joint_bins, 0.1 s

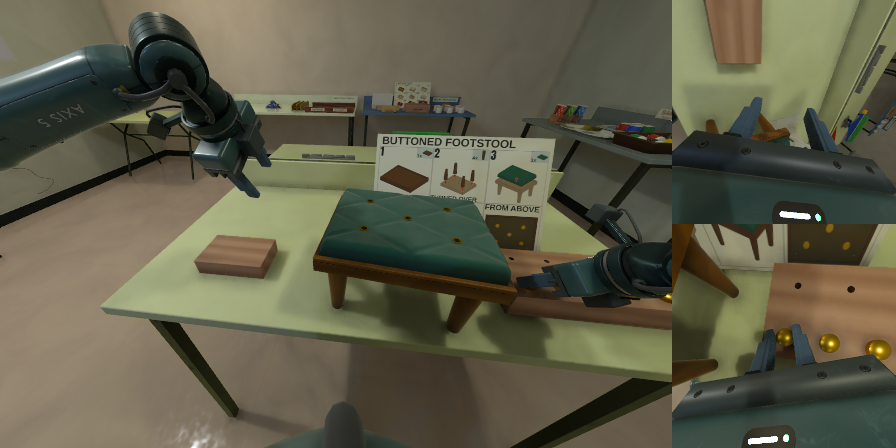R joints 101 97 -98 130 -104 59 24, 415 -363 871, 58 13 -81, 23 -97 1, 24. L joints 109 45 -80 106 -96 88 -40, 513 160 1033, 53 -11 -84, 82 -18 54, 59. Torso joints 256. Base. Camera 117 2 1201, 82 2 -57, 3 -100 0

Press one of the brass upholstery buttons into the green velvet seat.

128 128 128 128 128 128 128 0 128 128 128 128 128 128 128 138 128 128 128 128
